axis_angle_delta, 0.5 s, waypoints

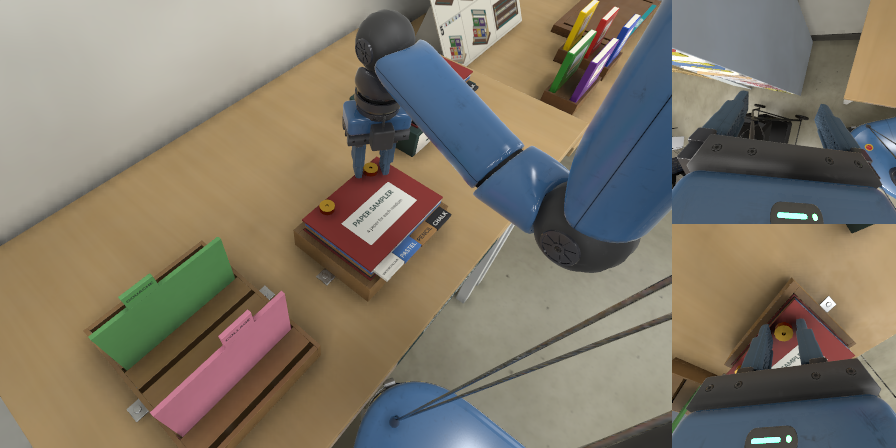R 301 -403 88, 0 0 -100, -93 -36 0, 35. L 405 316 241, 62 19 -76, -40 -76 -51, 94. Base. Camera 270 107 611, 10 -58 -81, -98 -19 2

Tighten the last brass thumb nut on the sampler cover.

right position: 0.0 0.0 -0.1; gripper: 0.0
left position: 0.0 0.0 0.0
base: 0.0 0.0 0.0
